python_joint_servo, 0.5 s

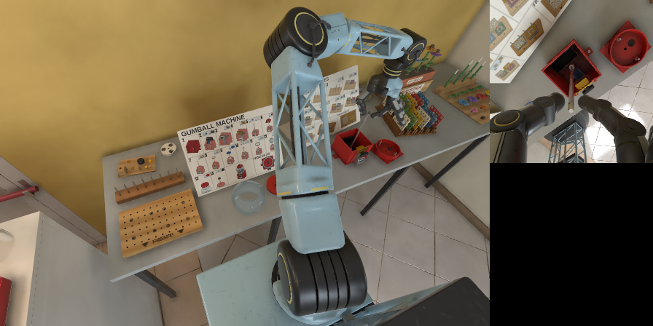R joints 14 62 -69 86 59 75 44, 521 -593 259, 0 1 -100, -69 -72 -1, 18, tips 0 -21 176, 30 122 159, 0 20 178, -30 122 159. Torso joints 626. Base. Camera 9 175 920, 56 -23 -80, -38 -93 0
arm.servo_j([0.240, 1.075, -1.213, 1.501, 1.031, 1.300, 0.760])
arm.gripper.move(0.018)
arm.move_thumb(0.000, -0.021, 0.176)
arm.move_index(0.030, 0.122, 0.159)
arm.move_middle(0.000, 0.020, 0.178)
arm.move_ring(-0.030, 0.122, 0.159)
torso.move(0.626)
base.move(0.000, 0.000, 0.000)

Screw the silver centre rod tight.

arm.servo_j([0.291, 0.982, -1.066, 1.501, 0.899, 1.207, -0.058])
arm.move_thumb(0.000, -0.022, 0.176)
arm.move_index(0.030, 0.124, 0.157)
arm.move_middle(0.000, 0.019, 0.178)
arm.move_ring(-0.030, 0.125, 0.156)
torso.move(0.627)
